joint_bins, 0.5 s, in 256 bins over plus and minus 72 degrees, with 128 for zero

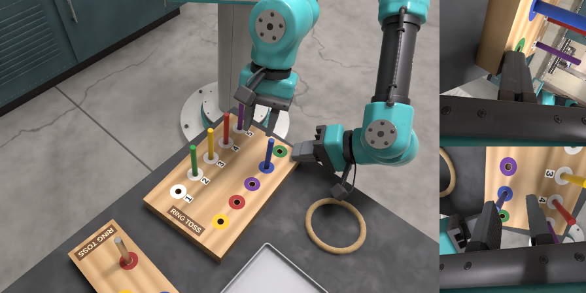R joints -26 62 80 -50 42 -103, 768 50 165, 34 -9 -94, -27 -96 -1, 32. L joints 6 73 50 37 79 -33, 737 146 44, -20 -84 -50, -12 -48 87, 0. Camera 1226 4 691, -60 -4 -80, -7 100 0

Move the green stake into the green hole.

140 121 134 125 123 119 88 128 128 128 128 128 128 1
